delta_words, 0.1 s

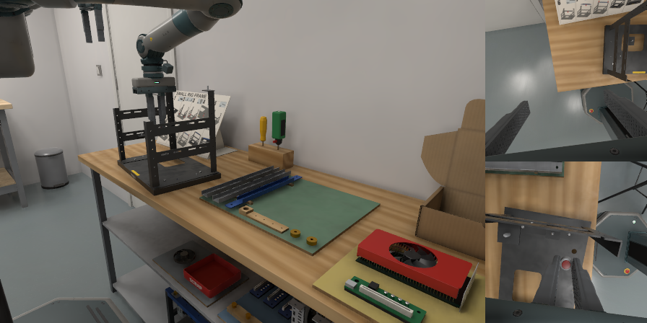R -284 217 1020, 0 100 -1, -79 0 -62, 20. L -633 -88 1422, 0 100 0, 70 0 -71, 128. Base. Camera 1219, 0 31 95, 100 0 0

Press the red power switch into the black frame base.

R left 26 down 68 near 1 cw 1 close 20 L right 0 B500500500
